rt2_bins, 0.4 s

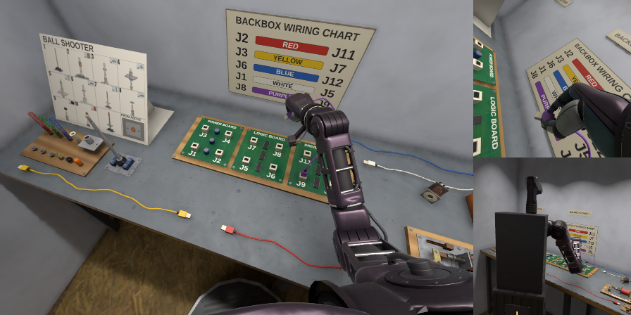R 580 -275 967, 49 -17 -85, 86 24 45, 5, tips 13 27 104, 13 50 105, 6 38 53, -8 36 47, -18 35 42. Base. Camera 123 -17 1420, 58 -11 -81, -19 -98 0

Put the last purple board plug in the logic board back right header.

0 118 138 127 85 126 163 255 128 128 128 128 128 128 128 128 128 128 128 128 128 128 128 128 128 128
